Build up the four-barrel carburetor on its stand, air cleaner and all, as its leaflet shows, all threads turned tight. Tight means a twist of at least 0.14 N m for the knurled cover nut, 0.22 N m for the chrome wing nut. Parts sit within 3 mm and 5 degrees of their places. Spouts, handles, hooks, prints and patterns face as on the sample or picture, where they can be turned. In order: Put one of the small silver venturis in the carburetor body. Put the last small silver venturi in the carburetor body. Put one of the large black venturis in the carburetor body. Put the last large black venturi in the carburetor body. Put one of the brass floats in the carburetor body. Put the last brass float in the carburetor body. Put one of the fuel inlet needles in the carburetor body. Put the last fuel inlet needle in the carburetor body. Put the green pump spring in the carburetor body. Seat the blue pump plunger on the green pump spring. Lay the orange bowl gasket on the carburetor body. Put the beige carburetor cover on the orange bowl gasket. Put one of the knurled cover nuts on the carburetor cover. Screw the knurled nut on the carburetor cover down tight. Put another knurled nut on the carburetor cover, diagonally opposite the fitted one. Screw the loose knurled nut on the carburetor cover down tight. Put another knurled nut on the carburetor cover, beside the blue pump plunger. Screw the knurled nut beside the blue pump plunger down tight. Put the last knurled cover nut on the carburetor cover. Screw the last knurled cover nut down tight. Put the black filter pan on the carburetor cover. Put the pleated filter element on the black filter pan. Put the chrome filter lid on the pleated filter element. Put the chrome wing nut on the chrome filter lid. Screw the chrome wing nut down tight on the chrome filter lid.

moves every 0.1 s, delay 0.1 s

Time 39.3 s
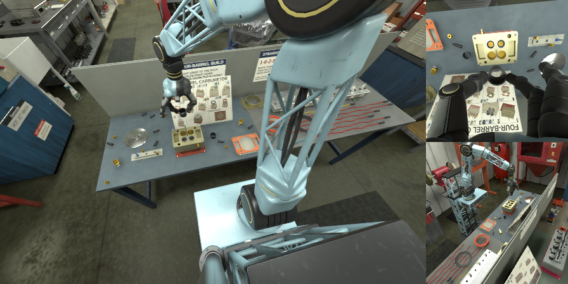C556 R459627384497600500401497488036t500470676i530594676m500529678r470596676e529504309

R496555496500480501500
R498551497500481501500
R500543498500486501500
R499533498500492501500
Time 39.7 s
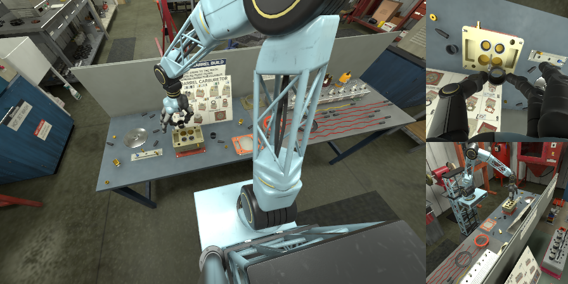C556 R455648383497600498408497461036t500470676i530594676m500529678r470596676e526509323

R500522498501496501500
R500513500
hold
R500501500
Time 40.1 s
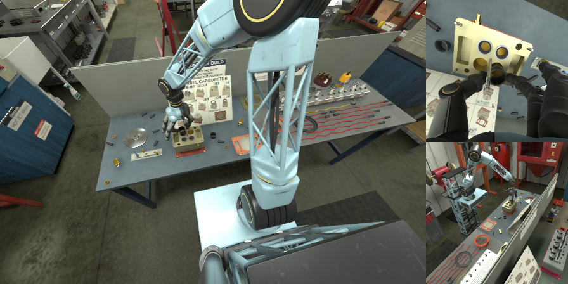C556 R454659382497600499412496454036t500470676i530594676m500529678r470596676e524513330

hold
hold
R500501499
R500503499
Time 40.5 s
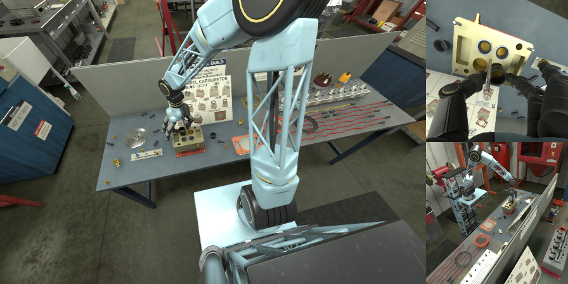C556 R454659382497600499411496454036t500470676i530594676m500529678r470596676e524512329

R501505499
R501506500
R501506499
R500506500
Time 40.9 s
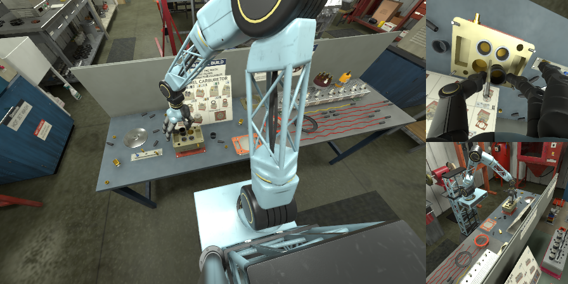C556 R455661382497600499411496454036t500470676i530594676m500529678r470596676e524513330

R500506500
R500505500
R500503500
R500501500
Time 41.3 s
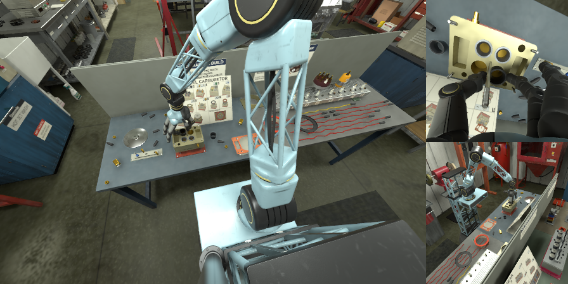C556 R455663382497600499411496454036t500470676i530594676m500529678r470596676e523514332

hold
hold
Rt500505499m500492498
Rt500501500m500499500
Rt500499500m500501500
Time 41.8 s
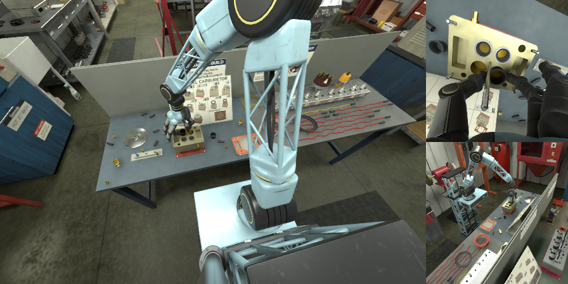C556 R455664382497600499411496454036t500469676i530594676m500529678r470596676e523514332

hold
Rt500499500m500501500
Rt500499500
Rt500496500i500507497m500502500r500507497
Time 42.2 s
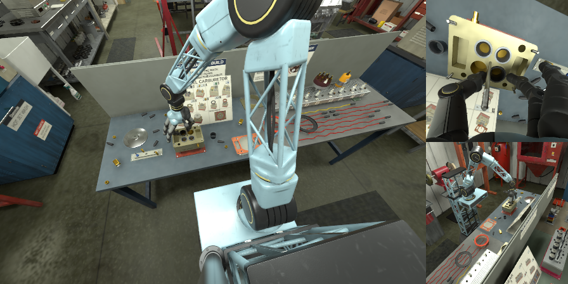C556 R455664382497600499411496454039t500468676i530594676m500531678r470596676e523514332

Ri500515492r500516491
Ri500522488m500502500r500521487
Ri500520488r500517488
Ri500516489r500511491
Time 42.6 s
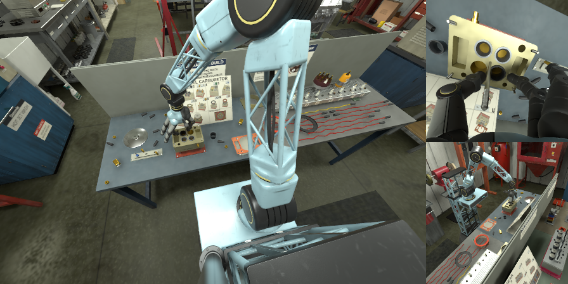C556 R455664382497600499411496454045t500465676i530612667m500533678r470613667e523514332

Ri500509493r500509493
hold
Ri500503497r500505496
hold
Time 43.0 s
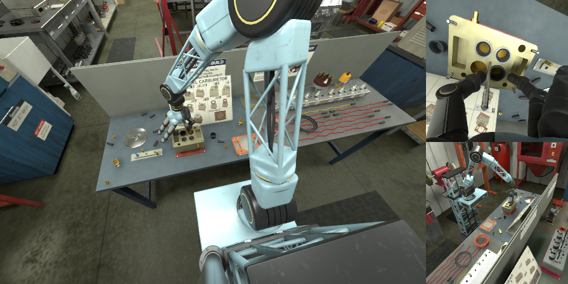C556 R455664382497600499411496454045t500464676i530622659m500533678r470624657e523514332

R500499500i500503497
R500497500
R500494500499502500500i500504496
R501491500499506500500
R502489500500511500500t500497500m500503500
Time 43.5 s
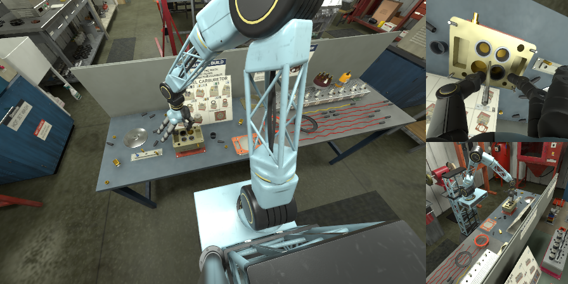C556 R455662382497600498411496456045t500464676i530622660m500533678r470625657e523514331

R505487500500516500500i500503497
R508486502500519499500t500498500
R512489504500520499500
R513491504500520500500
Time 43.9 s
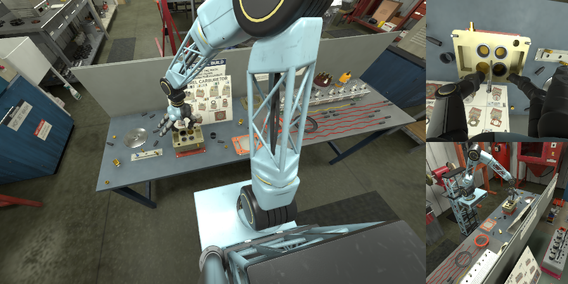C556 R457657383497600499402497481050t500462676i530621660m500536678r470625657e524510325

R515494503500520500500
R515495504500520500500i500503497
R515496504500520500500
R516497504500520500500
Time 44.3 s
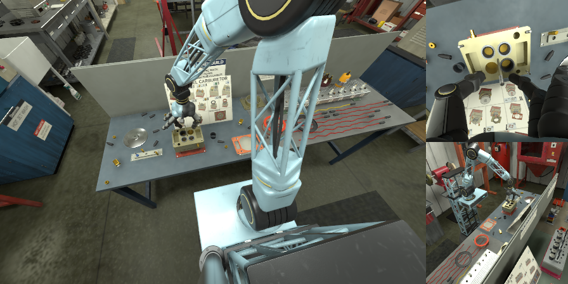C556 R463654384496600500401496509050t500462676i530620661m500536678r470625657e525508321

R517498504500519500500i500503497
R516499504500519500500
R516499504500520500500
R516500504500520499500i500503497
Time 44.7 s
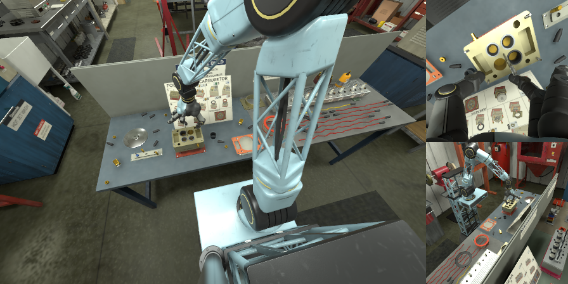C556 R469654385496600501406496533050t500462676i530619662m500536678r470625657e526507318

R516500504500519499500
R516500504500519500500i500503497
R516500504500520500500i500507494
R516501505500520500500
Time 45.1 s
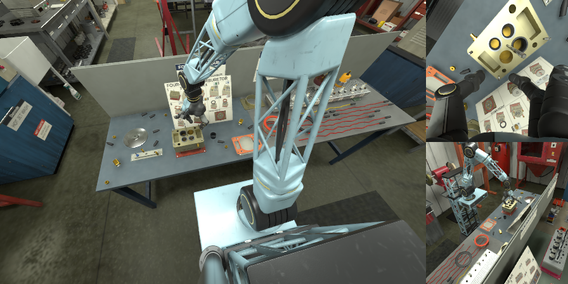C556 R477654387497600502421496561050t500462676i530618663m500536678r470625657e527506316

R515502505500519500500
R516502504500519500500
R517502503500520499500
R516503504500520499500
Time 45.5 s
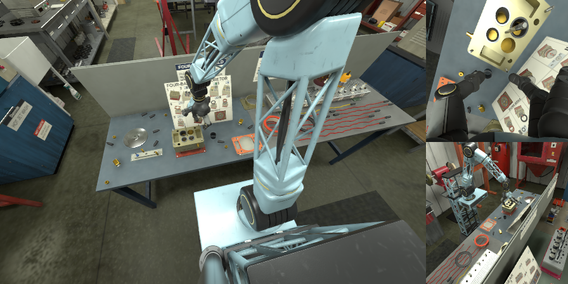C556 R482654389497600503438496579050t500462676i530625657m500536678r470625657e527506315

R515504504500519500500
R515504504500519500500
R515505504500520500500
R514506504500520500500
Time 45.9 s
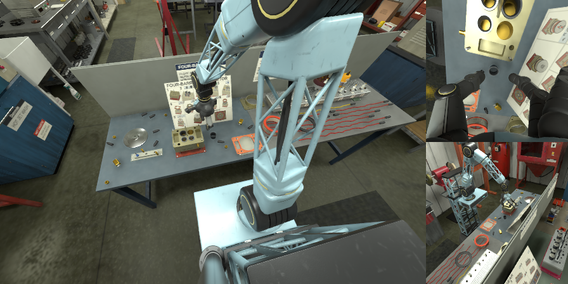C556 R489656391499600503466496594050t500462676i530625657m500536678r470625657e527506315

R514508504500520500500
R514509503500519500500
R513510503500519499500
R511511503500519499500
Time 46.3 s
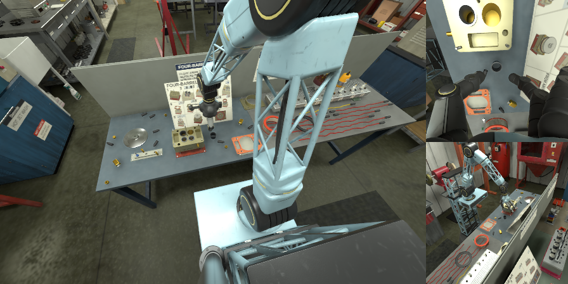C556 R494659392499600503490497599050t500462676i530625657m500536678r470625657e527506316

R509513503500520500500
R508514502500520500500
R507515502500520500500
R504515501500519500500
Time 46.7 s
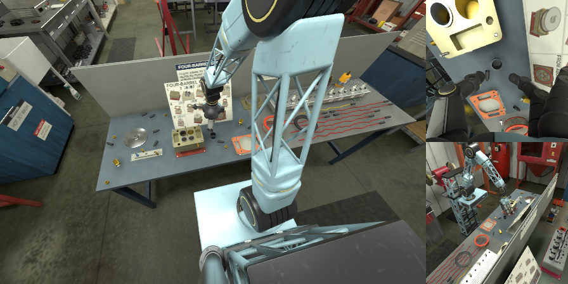C556 R498665393501600503518497598050t500462676i530625657m500536678r470625657e525508319

R502515501500519500500
R501513500501517500500
R500511499500512500500
R501508500500507500500
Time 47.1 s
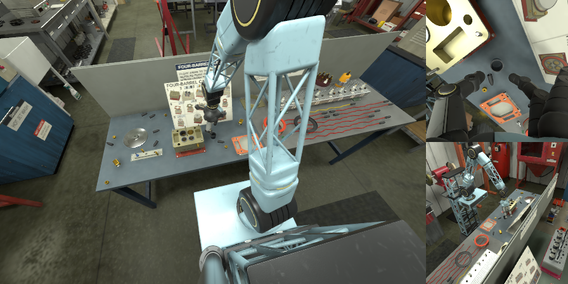C556 R499671393501600503544497590050t500462676i530625657m500536678r470625657e521510324

R501505500
R500503500
hold
hold
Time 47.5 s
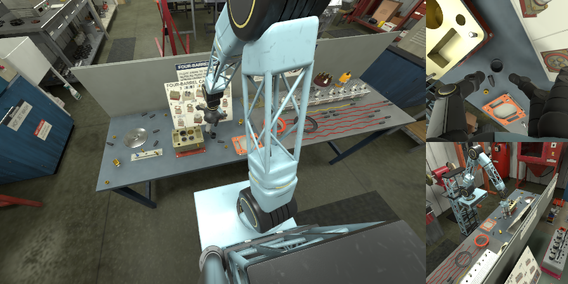C556 R499673393501600503546497589050t500462676i530625657m500536678r470625657e520511325

hold
R500505500
R500511500
R500521501
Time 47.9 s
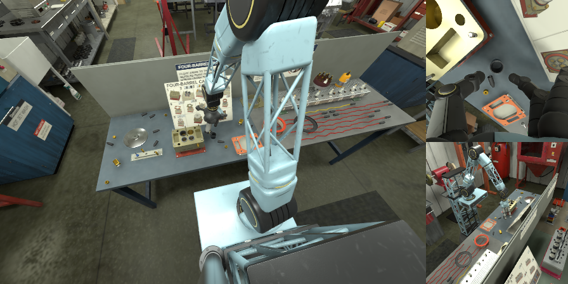C556 R499674393501600503546497589050t500462676i530625657m500536678r470625657e520511326

R500526501
R500527500
R500523500
R500516500
